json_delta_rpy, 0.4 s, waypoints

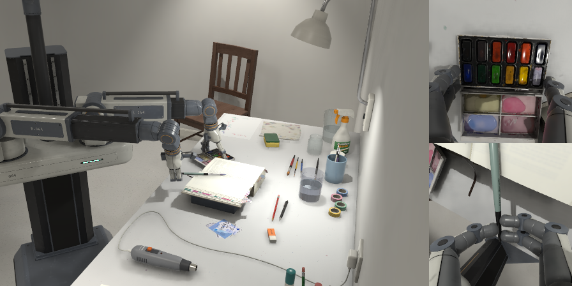R 352 402 69, -33 25 -91, 83 -38 -41, 1, tips 0 -11 129, 12 7 130, -12 7 130. L 171 654 17, -7 19 -98, 97 25 -2, 121, tips 0 73 146, 12 -65 147, -12 -65 147. Camera 1662 -118 872, -80 41 -43, 44 90 3

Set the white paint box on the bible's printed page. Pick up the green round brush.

{"right": {"position": {"x": 6.1, "y": 0.6, "z": 45.0}, "rotation": {"roll": 1.9, "pitch": -3.2, "yaw": 3.8}, "grip": 0.00, "thumb": {"thumb_x": 0.0, "thumb_y": 5.0, "thumb_z": -2.7}, "index": {"index_x": 0.0, "index_y": -4.1, "index_z": -2.2}, "middle": {"middle_x": 0.0, "middle_y": -3.0, "middle_z": -1.6}}, "left": {"position": {"x": -13.2, "y": -3.6, "z": 32.6}, "rotation": {"roll": 0.3, "pitch": 0.4, "yaw": 0.6}, "grip": 0.84, "thumb": {"thumb_x": 0.0, "thumb_y": -10.3, "thumb_z": 3.0}, "index": {"index_x": 0.0, "index_y": 10.6, "index_z": 2.0}, "middle": {"middle_x": 0.0, "middle_y": 9.9, "middle_z": 1.9}}}
